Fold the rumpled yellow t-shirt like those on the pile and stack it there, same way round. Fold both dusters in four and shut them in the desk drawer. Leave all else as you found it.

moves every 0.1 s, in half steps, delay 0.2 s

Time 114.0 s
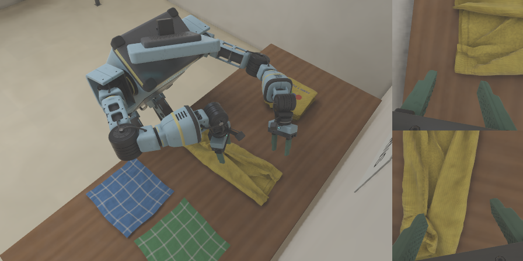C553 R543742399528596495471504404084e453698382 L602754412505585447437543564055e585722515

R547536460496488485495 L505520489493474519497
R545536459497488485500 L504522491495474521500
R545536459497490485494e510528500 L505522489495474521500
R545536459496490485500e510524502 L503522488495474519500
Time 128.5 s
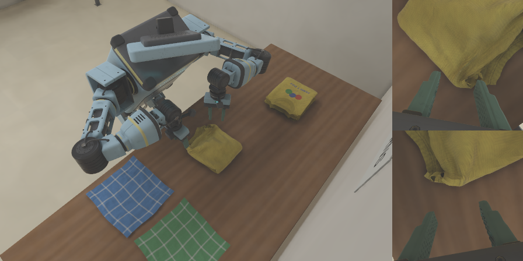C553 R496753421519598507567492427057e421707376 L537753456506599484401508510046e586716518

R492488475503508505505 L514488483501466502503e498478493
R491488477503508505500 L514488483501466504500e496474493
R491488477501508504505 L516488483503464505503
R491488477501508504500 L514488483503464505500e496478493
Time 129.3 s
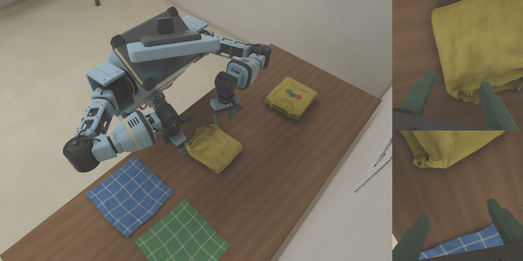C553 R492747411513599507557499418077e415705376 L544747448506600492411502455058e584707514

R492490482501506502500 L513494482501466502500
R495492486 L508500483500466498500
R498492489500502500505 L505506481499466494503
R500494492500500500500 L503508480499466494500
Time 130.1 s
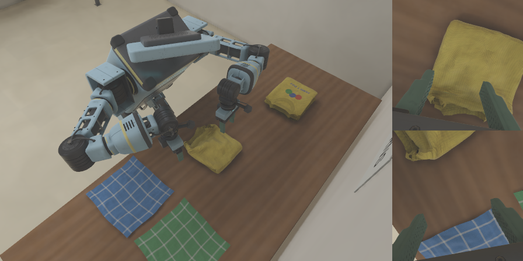C553 R490744405511599508554501416086e412705377 L547748440512599497445504417062e579705506

R498494491500500500503 L502508482499466494500e484468482
R500492492 L503508480499466494500e481464485
R500492492 L504506483499464494500e482484481
R500494490e496496501 L502508482499464496500
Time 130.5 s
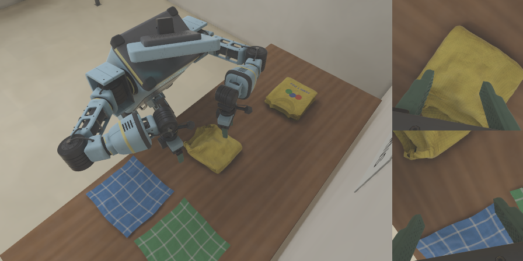C553 R490742403511599508554501416093e412704377 L548749436517599501469506405062e575700502

R500492490500500500504 L503506480499466496503
R498492491 L502506482501466494500
R498494491500500500503 L502508482501466494500
R500494492 L502508482499466494500
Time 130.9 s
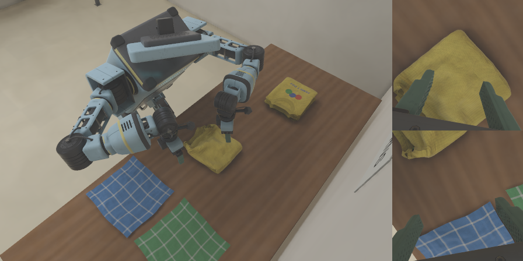C553 R490741401511599508554501416097e411703377 L549751432520598505496506400065e571700497

R500494492 L502508482499464494500
R498492491 L502506482499464494500e476492480
R498492491500500500505 L502506482499466494500e474480481
R500492492 L502506482499466494500
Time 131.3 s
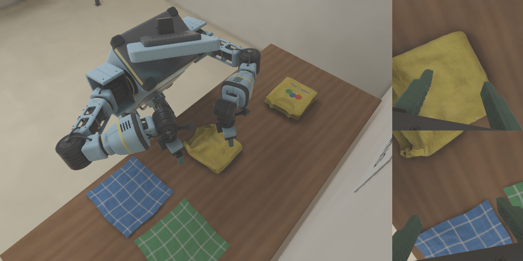C553 R490739399511599508554501416100e410703377 L549752428522597511523506403065e566700492

R500494492 L502508482499466496500
R500494492 L502508482499466496500
R498494491500500500504 L500506482501464494500
R498492491 L500508482501464494500
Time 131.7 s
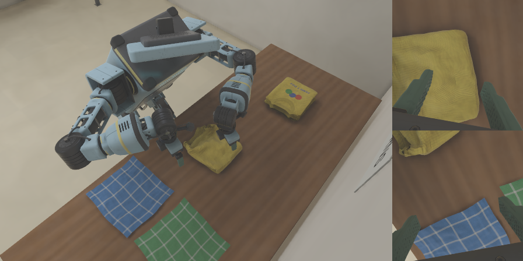C553 R489738397511599509554501416105e410703377 L550754424522596517548504412065e561700487

R498492489 L500508482499468494500
R500494492 L501506486499474496500
L502504490499480498500
R500498498 L501502494500490498500
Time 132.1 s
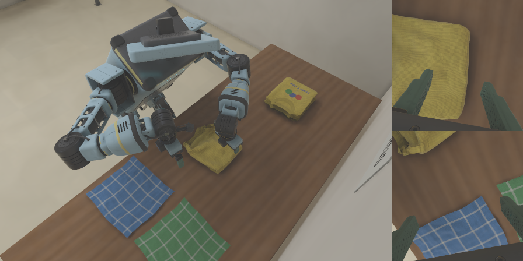C553 R489736395511599509554501416109e410703377 L550755420521595523569502427065e554702482

hold
R500500500
hold
L500502500
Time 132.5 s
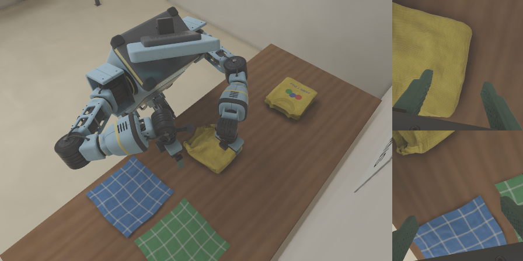C553 R489736395511599508554501416109e410702377 L550756419521595524574501432065e553702481

L500510498500500502500
L500522498499500504497
L503538497499500506500
L503548495500500508497
L506550493500498510500
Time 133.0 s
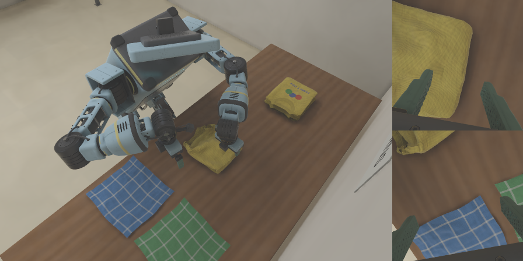C553 R489736395511599508554501416109e410702377 L550759418519595524573502432062e554705481

L504552493500498510500
L503552497499500506500
L499550498
L500540500500500502500
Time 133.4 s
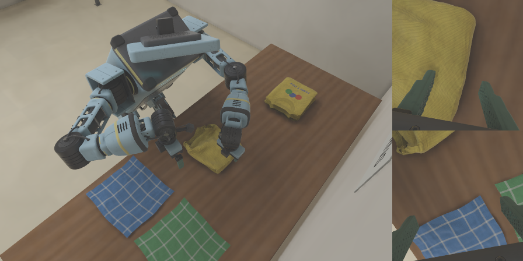C553 R489736395511599508554501416109e410703377 L551770417512596524574508433059e553712480

L500528500
L500514500
L500504500
hold
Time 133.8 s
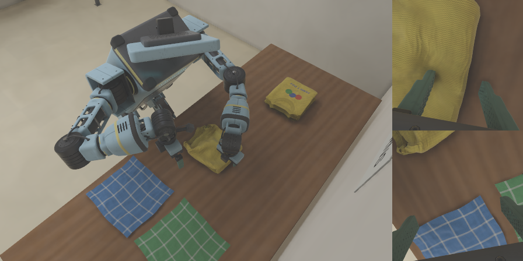C553 R489736395511599508554501416109e410703377 L551778417511597524573508433059e553716480

hold
hold
L500504500
L500508500
L500512500
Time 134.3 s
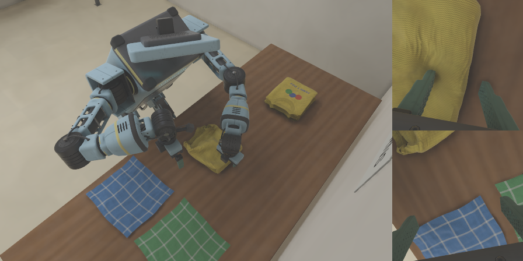C553 R489736395511599508554501416109e410702377 L551779417511597523573508433059e553716480

L500512500
L500512500
L500512500
L500498500
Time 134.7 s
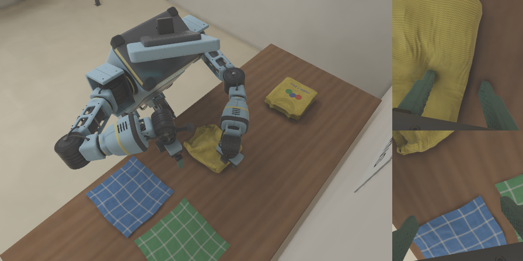C553 R489736395511599508554501416109e410702377 L551781417511597524573508433059e553717480

hold
hold
hold
hold
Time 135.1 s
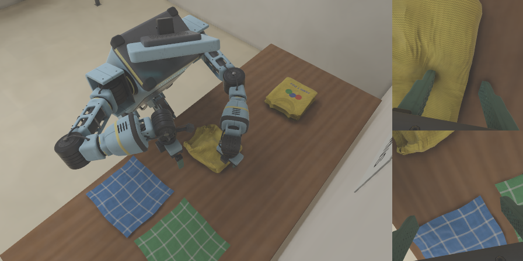C553 R489736395511599508554501416109e410703377 L551780417511597524573508433059e553717480

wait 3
L500504500
L500504500500500500491
L497502503
L493502504500500500484
L495502505
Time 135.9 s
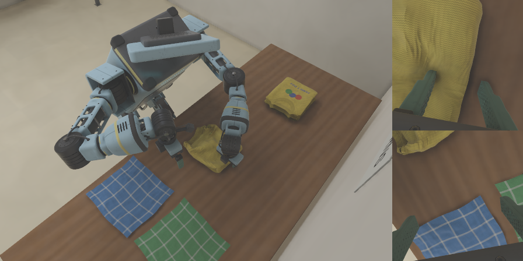C553 R489736395511599508554501416109e410702377 L551780418511597524573509433043e553717480

L495502505500500498490
L492504506
L492504506498500500490
L492504506
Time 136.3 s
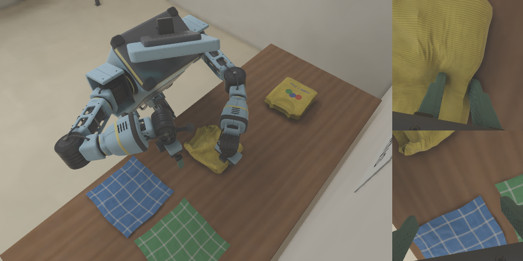C553 R489736395511599508554501416109e410702377 L549780419511596524573508433031e554717481

L492504508500500500490
L489504512500500500490
L489504512500500500493
L494504507502500500494
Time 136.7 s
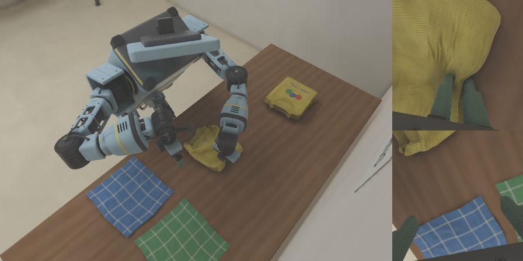C553 R489736395511599508554501416109e410703377 L547780421511597523573507433008e557716482

L497504503
hold
L500506502500500500500
hold
hold
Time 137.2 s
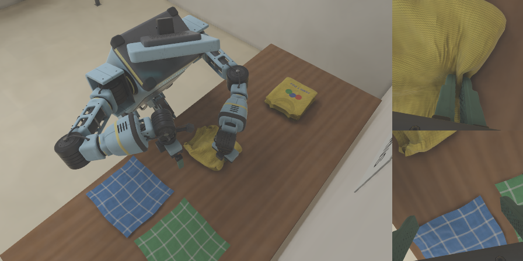C553 R489736395511599508554501416109e410703377 L547780421511597524574508433008e557716483

L497488503499500498500
L494470507497500497500
L491448510495502495500
L488432514493502494500
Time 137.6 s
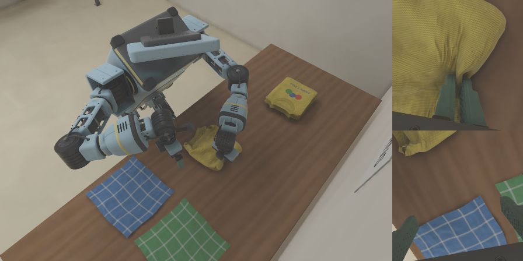C553 R489736395511599509554501416109e410703377 L546778421512597522574506433007e558714484

L486426517495502495500
L485426521497502497500
Re500500500 L484428525498504500500e510450517
L483430527500506500500e504438517
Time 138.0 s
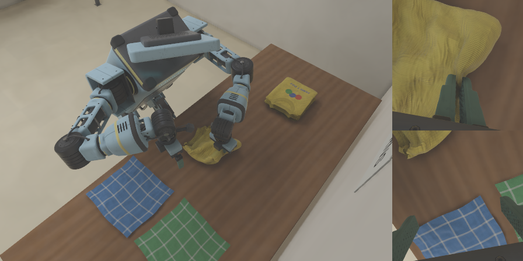C553 R489736395511599509554501416109e410703377 L543763425516597518573500431007e562704487

L485430527502506500500e495422519
L489430526502508500500e492418525
L498428526500514500500e497428530
L506430528500518500500e505446532
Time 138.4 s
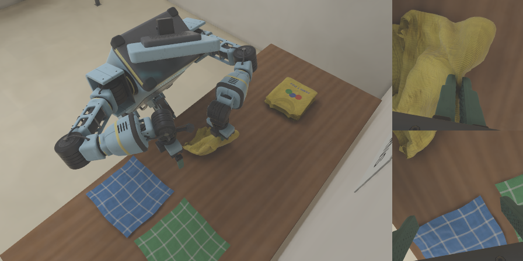C553 R489736395511599509554501416109e410702378 L540748431517597517570500428007e562688492

L512430528500520500500e508458533
L516434527500522500500
L522442528502524500500
L530452528502526500500
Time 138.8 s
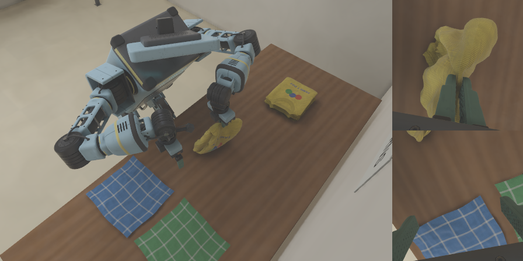C553 R489736395511599509554501416109e410702378 L542731437520597514557500418007e564678500

L538464528500528500500
L542472529500530500500
L546478530500532500500
L546478530500532500500
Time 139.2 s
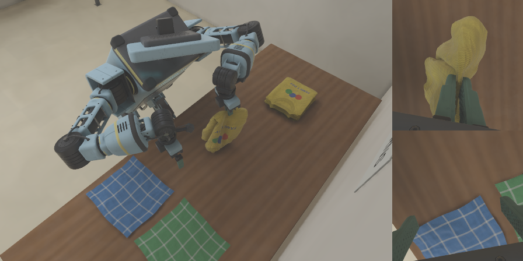C553 R489736395511599509554501416109e410702378 L549723443522597510541500409007e569675509

L546478530500532500500
L546478530500530500500
L546478530500530500500
L545478527500530500500
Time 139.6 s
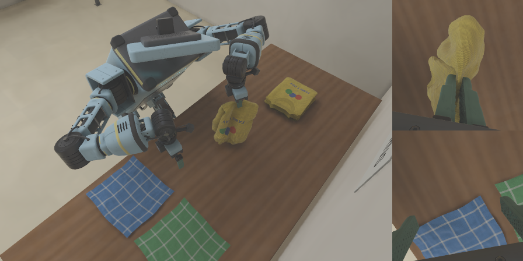C553 R489736395511599509554501416109e410702378 L559718450523597505518500402007e576675519

L536482523500524500500
L525486516500518498500
L512492509500510498500
L503498503
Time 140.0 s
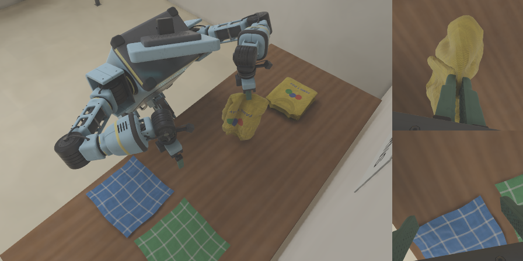C553 R489736395511599509554501416109e410702378 L568713456524597500497500400007e580676527

hold
hold
hold
hold
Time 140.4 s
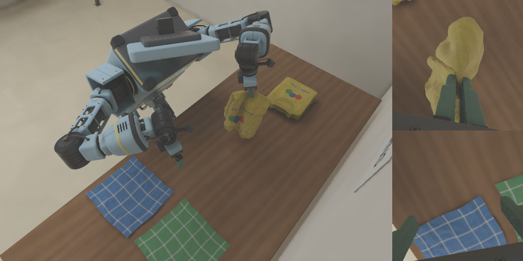C553 R489736395511599509554501416109e410702378 L569713456524597499495500400007e580676527

hold
hold
hold
hold
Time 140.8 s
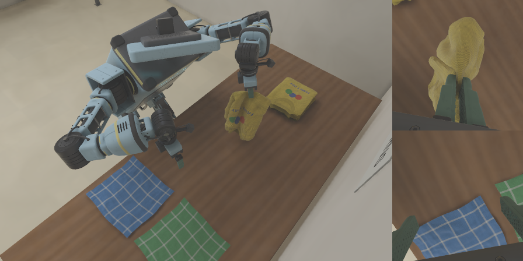C553 R489736395511599508554501416109e410702378 L569713456524597499495501400007e580676527

hold
hold
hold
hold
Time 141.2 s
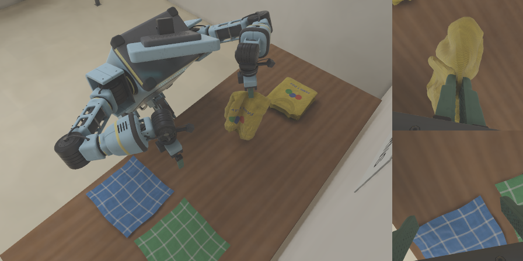C553 R489736395511599508554501416109e410702378 L569713456524597499495501400007e580676527

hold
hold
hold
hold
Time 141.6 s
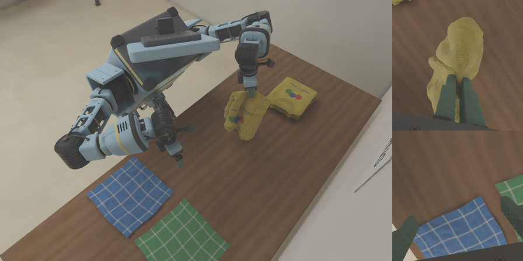C553 R489736395511599508554501416109e410702378 L569713456524597499495501400007e580676527

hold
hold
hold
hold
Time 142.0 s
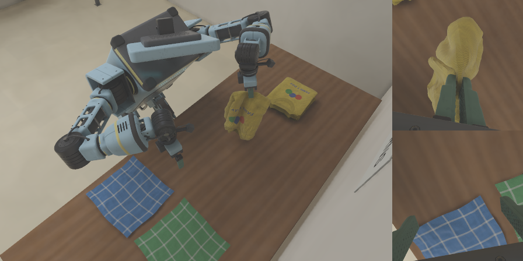C553 R489736395511599508554501416109e410702378 L569713456524597499495501400007e580676527

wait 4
L509498504500506500500
L520498509500512500500
L532500514500518502500
L539500518500522500500
L544500521500524500500
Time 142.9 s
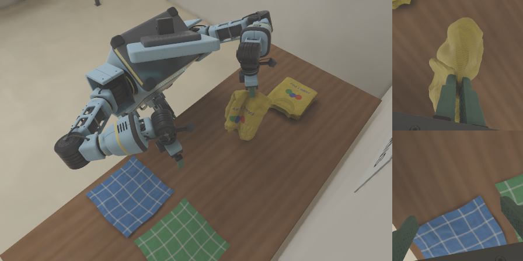C553 R489736395511599509554501416109e410702378 L571713457524597498489501401007e582678531

L544498521500524500500e513510538
L544498521498524500500e511508538
L543498519498524500500
L543500519500524500500
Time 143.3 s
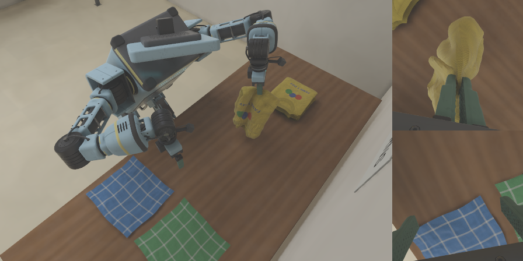C553 R489736395511599509554501416109e410702378 L581713462523597494472500404007e585680539

L542500521500524500500
L544498521500524500500
L544498523500524498500
L545502525500522498500
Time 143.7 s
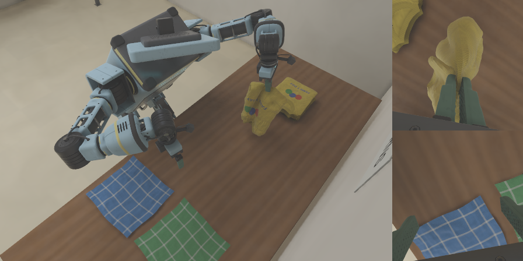C553 R489736395511599509554501416109e410702377 L592713467521597489452500412007e587684546

L547504528500520500500
L549504528500520500500
L548504530500520500500
L539504526500516500500
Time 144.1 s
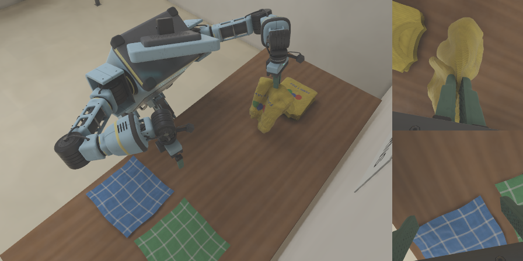C553 R489736395511599509554501416109e410702378 L601713472519597486440500420007e589688553

L526502519500510500500
L512500509
L503500503
hold
